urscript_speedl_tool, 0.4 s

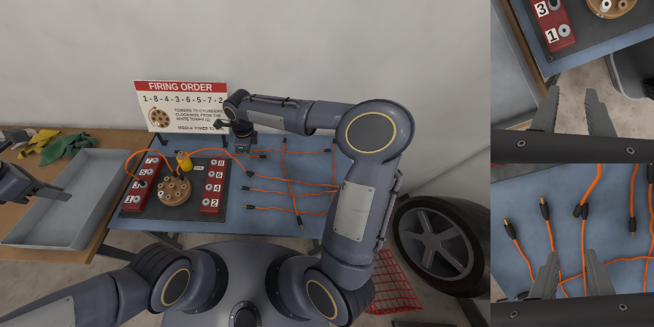R 11 485 417, 13 99 7, 18 -9 98, 28. L -485 389 196, 9 98 18, 88 0 -47, 28. Base. Head 3 53. Camera 701, 0 80 60, 100 0 0

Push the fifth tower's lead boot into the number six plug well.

speedl(in_tool([0.053, 0.009, 0.232, -0.23, -0.17, 1.00]), a=5) # right
rq_move(189) # right
speedl(in_tool([-0.001, -0.001, 0.000, 0.00, 0.00, 0.00]), a=5) # left
rq_move(190) # left
set_base([0.000, 0.000, 0.000])
set_head([0.00, 0.00])
